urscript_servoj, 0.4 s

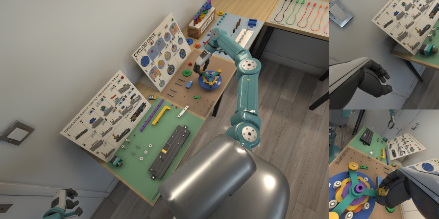R joints 119 77 -115 45 135 -90 -96, 442 -607 92, 0 0 -100, 48 88 0, 18, tips 15 29 124, 24 63 125, 7 63 125. L joints 119 67 -100 104 84 -59 23, 571 318 143, -1 0 -100, -95 30 1, 16, tips 15 -31 125, 24 -63 126, 7 -63 126. Torso joints 209. Base. Camera 156 47 916, 36 -33 -87, -83 -55 -13
servoj([2.0834, 1.3513, -2.0116, 0.7894, 2.3636, -1.5682, -1.6731]) # right
rq_move(206) # right
set_thumb([0.015, 0.029, 0.124]) # right
set_index([0.024, 0.063, 0.125]) # right
set_middle([0.007, 0.063, 0.125]) # right
servoj([2.0727, 1.1688, -1.7536, 1.8177, 1.4625, -1.0210, 0.3985]) # left
rq_move(211) # left
set_thumb([0.015, -0.031, 0.125]) # left
set_index([0.024, -0.063, 0.126]) # left
set_middle([0.007, -0.063, 0.126]) # left
set_torso([0.209])
set_base([0.000, 0.000, 0.0000])

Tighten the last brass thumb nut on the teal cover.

servoj([2.2138, 1.6880, -1.9259, 1.3647, 1.9257, -1.1318, -0.7405]) # right
rq_move(248) # right
set_thumb([0.016, 0.041, 0.121]) # right
set_index([0.023, 0.057, 0.123]) # right
set_middle([0.006, 0.057, 0.123]) # right
servoj([2.0737, 1.1682, -1.7530, 1.8173, 1.4629, -1.0224, 0.3987]) # left
